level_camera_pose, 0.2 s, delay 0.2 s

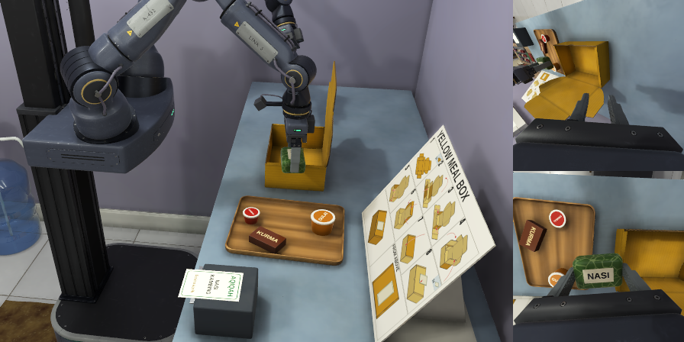R 102 663 1129, -1 100 0, -1 0 100, 84. L 126 575 1516, 22 77 -60, 28 54 80, 35. Base. Camera 1593, 1 53 85, 100 -2 0
R526666532499600500499500600084 L531644629522577440528554580035 B500500500

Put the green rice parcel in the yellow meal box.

R531663553500600501505499600082 L531644629523577440528554580035
